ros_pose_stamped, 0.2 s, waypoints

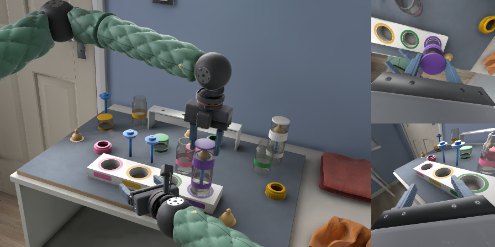R 573 -1 74, 26 94 -22, 96 -27 0, 86. L 708 -99 184, 0 0 -100, 41 -91 0, 55. Base. Camera 63 -633 675, 65 61 -45, 71 -70 6
right_pose: {position: {x: 0.5728, y: -0.0007, z: 0.0743}, orientation: {x: -0.624, y: -0.471, z: -0.496, w: 0.378}}
right_gripper: {position: 0.0862}
left_pose: {position: {x: 0.7076, y: -0.0987, z: 0.1839}, orientation: {x: 0.978, y: 0.209, z: -0.001, w: 0.001}}
left_gripper: {position: 0.0548}
base: {forward: 0.0000, left: 0.0000, turn_left: 0.000}

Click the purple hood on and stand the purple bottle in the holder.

right_pose: {position: {x: 0.5726, y: -0.0006, z: 0.0744}, orientation: {x: -0.624, y: -0.471, z: -0.496, w: 0.378}}
left_pose: {position: {x: 0.7074, y: -0.0985, z: 0.1813}, orientation: {x: 0.978, y: 0.209, z: -0.001, w: 0.001}}
left_gripper: {position: 0.0450}
